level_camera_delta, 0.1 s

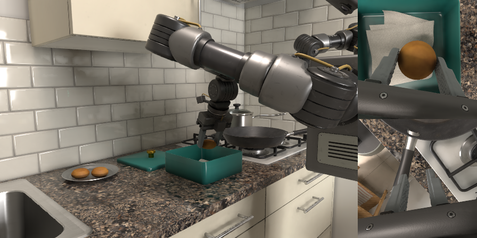R 504 148 1218, 0 100 0, -31 0 95, 28. L 99 221 995, -19 91 38, 90 0 44, 57. Camera 324, 0 13 99, 100 2 0

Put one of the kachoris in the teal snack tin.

R500500500500500500500 L500506500500500500499
